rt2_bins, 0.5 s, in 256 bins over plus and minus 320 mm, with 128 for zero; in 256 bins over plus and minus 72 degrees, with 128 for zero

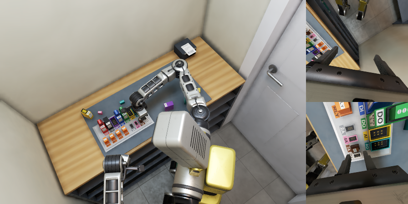R 379 -262 81, 1 0 -100, 72 -69 1, 38. L 318 127 328, 0 0 -100, 0 100 0, 110. Base. Camera 97 259 1301, 17 -45 -88, -97 -24 -6

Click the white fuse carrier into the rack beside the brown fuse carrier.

0 109 80 136 128 127 125 168 128 128 128 128 128 128 0 128 128 128
